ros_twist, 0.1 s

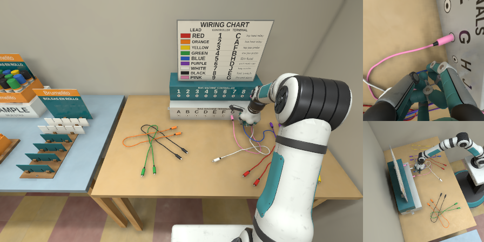R 665 -160 883, 22 -1 -98, 27 -96 7, 17, tips 0 24 108, 19 -1 147, 13 13 147, 4 -6 127, 22 9 81. Base. Head 0 45. Camera 23 186 1557, 71 0 -71, 0 -100 0

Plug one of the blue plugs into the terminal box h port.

twist: {linear: {x: 0.051, y: 0.011, z: -0.006}, angular: {x: 0.00, y: 0.00, z: 0.00}}
gripper: {position: 0.024}
thumb: {thumb_x: 0.000, thumb_y: 0.000, thumb_z: 0.000}
index: {index_x: 0.000, index_y: 0.000, index_z: 0.000}
middle: {middle_x: 0.000, middle_y: 0.000, middle_z: 0.000}
ring: {ring_x: 0.000, ring_y: 0.000, ring_z: 0.000}
little: {little_x: 0.000, little_y: 0.000, little_z: 0.000}
cmd_vel: {linear: {x: 0.000, y: 0.000}, angular: {z: 0.00}}
head: {pan: 0.00, tilt: 0.00}
